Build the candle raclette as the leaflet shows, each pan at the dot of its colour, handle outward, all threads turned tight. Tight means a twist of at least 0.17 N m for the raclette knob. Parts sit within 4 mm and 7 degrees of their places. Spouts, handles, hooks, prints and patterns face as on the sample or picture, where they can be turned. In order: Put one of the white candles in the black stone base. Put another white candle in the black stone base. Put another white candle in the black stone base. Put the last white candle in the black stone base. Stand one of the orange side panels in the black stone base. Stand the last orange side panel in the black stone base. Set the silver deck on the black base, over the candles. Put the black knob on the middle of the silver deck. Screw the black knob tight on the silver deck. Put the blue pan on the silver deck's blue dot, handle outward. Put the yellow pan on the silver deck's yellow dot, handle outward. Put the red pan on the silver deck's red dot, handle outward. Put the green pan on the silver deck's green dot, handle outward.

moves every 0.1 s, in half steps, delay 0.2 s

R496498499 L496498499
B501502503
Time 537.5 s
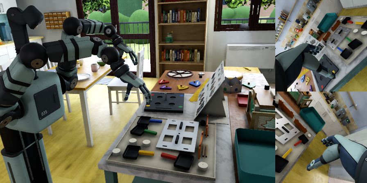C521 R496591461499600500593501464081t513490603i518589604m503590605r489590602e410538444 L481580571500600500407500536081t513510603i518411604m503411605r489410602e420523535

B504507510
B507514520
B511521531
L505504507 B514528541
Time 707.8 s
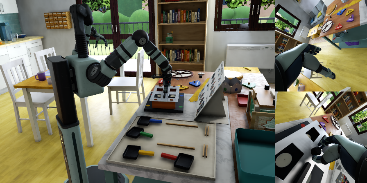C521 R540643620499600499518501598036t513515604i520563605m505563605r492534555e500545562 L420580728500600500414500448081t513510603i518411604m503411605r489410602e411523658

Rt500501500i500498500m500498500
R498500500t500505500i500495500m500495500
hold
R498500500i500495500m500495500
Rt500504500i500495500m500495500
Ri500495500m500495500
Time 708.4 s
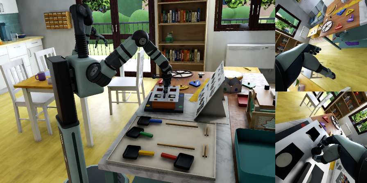C521 R540643620499600499518501598028t513519604i520559605m505559605r492534556e500545562 L420580728500600500414500448081t513510603i518411604m503411605r489410602e411523658

Rt500499500i499500500m500495500
Rt500501500i499498500m500499500
Rt501513497i499493498m500496498r500500499
Rt502523493i499488497m499491496r499500497
R498500498500502500500
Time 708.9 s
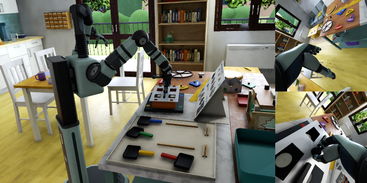C521 R540643620499600499518501598024t513519605i520556606m505555606r492534556e501545562 L420580728500600500414500448081t513510603i518411604m503411605r489410602e411523658

R498498498500516500500t502522493i498488496m499490496
R498498500500534500500i498487496r500500498
R498498500500554500500r500500498
R500498500500568498500t505524492i498486496m500490496r500500498
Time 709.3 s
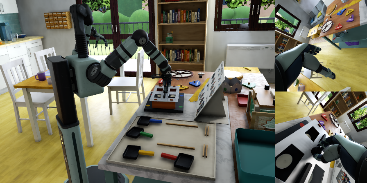C521 R540643620499600499527501596020t512522604i520556606m504553605r491534553e500544563 L420580728500600500414500448081t513510603i518411604m503411605r489410602e411523658

R500498500500564498500t508527490i497485495m500488495r500500498
R500498500500554500500t511529489m500487494r500501498
R500498502500538500500i497485494m500489495r500501498
R498498500500524500500t513528489r500501498
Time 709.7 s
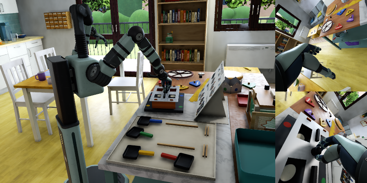C521 R540643620499600500566501575017t506523604i521554605m505552605r491534550e495540567 L420580728500600500414500448081t513510603i518411604m503411605r489410602e411523658

R495498503t514528488i497485494m500492496r500501498
R495498503500504500500
hold
hold
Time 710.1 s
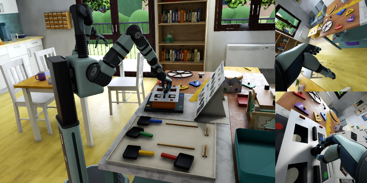C521 R540643619499600500577501563016t506524603i521554605m505551604r491536548e492539571 L420580728500600501414500448081t513510603i518411604m503411605r489410602e411523658

Rt512521493i497488496m500493497
Rt504507499i499496499m500497499
Rt500499500i500501500m500501500
hold
Rt501500500i500501500m500501500
Rt501500500i500501500m500501500
Rt502498500i500503500m500503500
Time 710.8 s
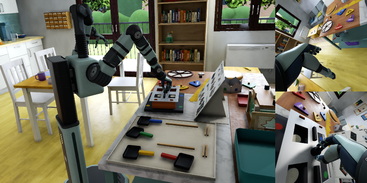C521 R540643619500600500578500563019t505522604i521555605m505552604r491536547e492538572 L420580728500600500414500448081t513510603i518411604m503411605r489410602e411523658

Rt504494500i500506500m500508500r500499502
Rt507491500i499509500m500514500r500498505
Rt508490500i499508500m500512501r500498505
Rt504495501m500506501r500499505
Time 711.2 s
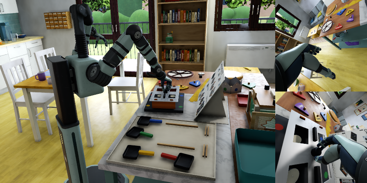C521 R540643620500600500578501563029t507517604i521560605m505558604r491535548e492538572 L420580728500600500414500448081t513510603i518411604m503411605r489410602e411523658

Rt501499501r500500504
R498496498
R498486498t500501500
R499474496
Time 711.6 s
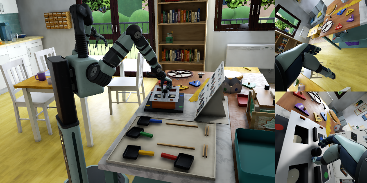C521 R540643620499600500577501563043t512511604i520566605m505567605r491534554e492539572 L420580728500600500414500448081t513510603i518411604m503411605r489410602e411523658

R494456482500496500500
R486448464500492500500
R475458437500484500500
R468476413500480500500
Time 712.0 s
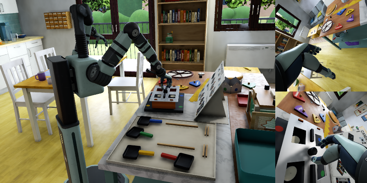C521 R539638619499600499577501564042t512512604i520566605m505566605r491534555e489535569 L420580728500600500414500448081t513510603i518411604m503411605r489410602e411523658

R465490402500478500500
R463500401500476500500
R464506404500476500500
R464514406500476502500e481510422
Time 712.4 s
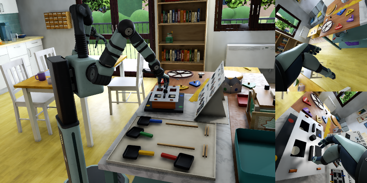C521 R532632599500600500566500575042t512512604i520566605m505566605r491534555e484530551 L420580728500600500414500448081t513510603i518411604m503411605r489410602e411523658

R463524410500476502500e485506456
R462532412500478500500e497502487
R464538412500478500500e512506503
R466544413498478500500e527514506
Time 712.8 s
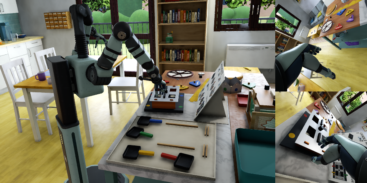C521 R525636579499600500551500586042t512512604i520566605m505566605r491534555e480531534 L420580728500600500414500448081t513510603i518411604m503411605r489410602e411523658

R469546411498480500500e539524507
R468548413500480500500e550532507
R470546424500482500500e552540506
R475540437500486500500e547540500
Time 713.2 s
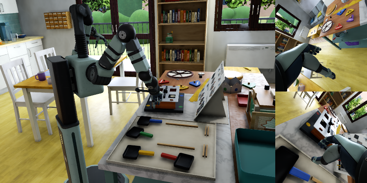C521 R519644562499600500539500592042t512512604i520566605m505566605r491534555e484534535 L420580728500600500414500448081t513510603i518411604m503411605r489410602e411523658

R481528457500490500500e532532493
R487518475500494500500e517520489
R494508490e506508493
R497502497498498500500
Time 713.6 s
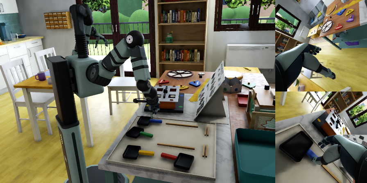C521 R514653548499600501528500596042t512512604i520566605m505566605r491534555e494542534 L420580728500600501414500448081t513510603i518411604m503411605r489410602e411523658

hold
R498498502500500500500
hold
hold
